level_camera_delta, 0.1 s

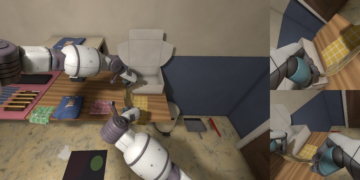R -51 578 448, -35 61 71, 94 20 29, 0, tips 21 48 154, 30 63 155, 6 60 155. L -49 585 674, -18 91 36, -98 -15 -13, 0, tips 18 -47 154, 30 -59 154, 5 -60 154. Base. Head 0 43. Camera 1504, 0 68 73, 100 0 0

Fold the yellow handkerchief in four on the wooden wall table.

R485516500500500500501t502517494i499488495m500496498 L485516500500500500500t506483494i499507497m501503498 B500500500 E499500
